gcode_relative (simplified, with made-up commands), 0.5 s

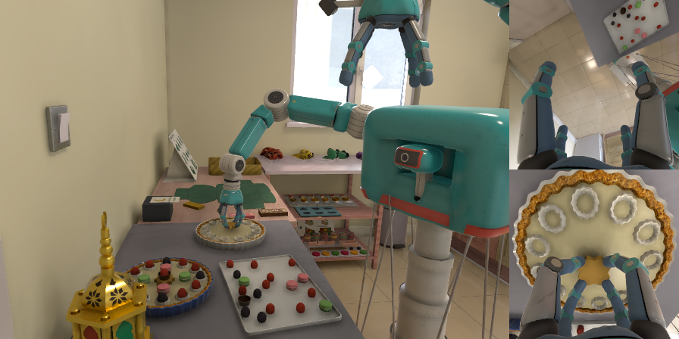R 443 -476 814, 1 0 -100, -49 87 -1, 38, tips 0 -26 123, 26 0 123, 0 25 123, -26 0 123. L 523 220 1296, 0 0 -100, 0 -100 0, 126, tips 0 73 123, 73 0 123, 0 -73 123, -73 0 123. Base. Camera 952 605 1272, -47 -85 -21, -88 48 2

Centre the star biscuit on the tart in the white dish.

T1 G91 G1 X-0.5 Y1.0 Z-10.8 A0.0 B0.0 C0.0 S23.5
